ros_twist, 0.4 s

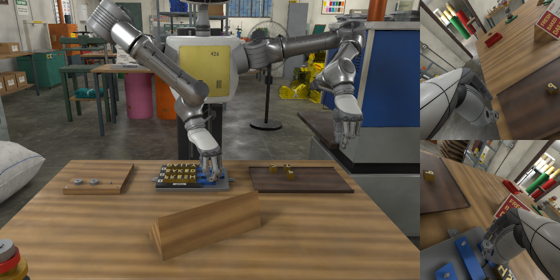R 599 -47 41, 2 0 -100, 93 37 2, 18, tips 16 34 134, 26 69 135, 7 68 135, -11 44 69. L 604 372 132, 0 -1 -100, -100 9 0, 14, tips 15 -29 134, 16 -73 136, 7 -47 80, -11 -43 71. Base. Camera 1478 -184 478, -93 14 -34, 15 99 0

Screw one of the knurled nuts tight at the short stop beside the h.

right_twist: {linear: {x: 0.002, y: 0.004, z: 0.000}, angular: {x: 0.01, y: 0.01, z: -1.87}}
right_gripper: {position: 0.002}
right_thumb: {thumb_x: 0.000, thumb_y: 0.007, thumb_z: -0.002}
right_index: {index_x: 0.001, index_y: -0.003, index_z: -0.001}
right_middle: {middle_x: 0.000, middle_y: -0.002, middle_z: -0.002}
right_ring: {ring_x: 0.000, ring_y: 0.000, ring_z: -0.007}
left_twist: {linear: {x: 0.000, y: 0.000, z: 0.000}, angular: {x: 0.00, y: 0.00, z: 0.00}}
left_gripper: {position: 0.014}
left_thumb: {thumb_x: 0.000, thumb_y: 0.000, thumb_z: 0.000}
left_index: {index_x: 0.000, index_y: 0.000, index_z: 0.000}
left_middle: {middle_x: 0.000, middle_y: 0.000, middle_z: 0.000}
left_ring: {ring_x: 0.000, ring_y: 0.000, ring_z: 0.000}
cmd_vel: {linear: {x: 0.000, y: 0.000}, angular: {z: 0.000}}
